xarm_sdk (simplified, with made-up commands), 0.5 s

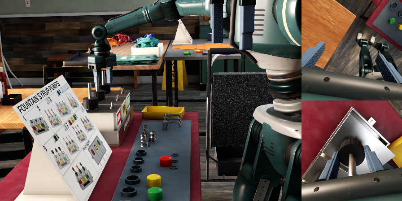R 396 -664 145, 0 0 -100, -84 -54 0, 50. L 321 340 410, 0 0 -100, 0 -100 0, 110. Base. Camera 679 1116 499, -25 -94 -23, -96 26 -3
right.set_servo_cartesian([396.1, -663.8, 144.6, -179.8, 0.2, -57.5])
right.set_gripper_position(390)
left.set_servo_cartesian([320.8, 340.0, 409.5, -180.0, 0.0, 0.0])
left.set_gripper_position(850)
base.move(0.0, 0.0, 0.0)

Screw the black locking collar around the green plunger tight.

right.set_servo_cartesian([397.3, -664.3, 144.7, -179.9, -0.1, -80.8])
right.set_gripper_position(341)
left.set_servo_cartesian([321.1, 340.4, 409.6, -180.0, 0.0, 0.0])
base.move(-0.2, -0.1, 0.0)
